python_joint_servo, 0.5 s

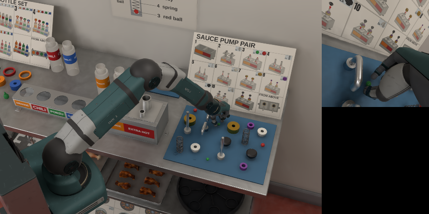R joints -1 60 83 0 0, 728 24 22, 0 0 -100, 100 1 0, 10, tips 15 29 125, 15 65 126, 7 43 74. Torso joints 673. Base. Camera -166 -826 1350, 41 57 -71, 80 -61 -3
arm.servo_j([-0.013, 1.040, 1.453, 0.007, -0.001])
arm.gripper.move(0.010)
arm.move_thumb(0.015, 0.029, 0.125)
arm.move_index(0.015, 0.065, 0.126)
arm.move_middle(0.007, 0.043, 0.074)
torso.move(0.673)
base.move(0.000, 0.000, 0.000)

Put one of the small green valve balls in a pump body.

arm.servo_j([-0.013, 1.060, 1.443, -0.005, -0.001])
arm.gripper.move(0.000)
arm.move_thumb(0.015, 0.037, 0.124)
arm.move_index(0.016, 0.054, 0.125)
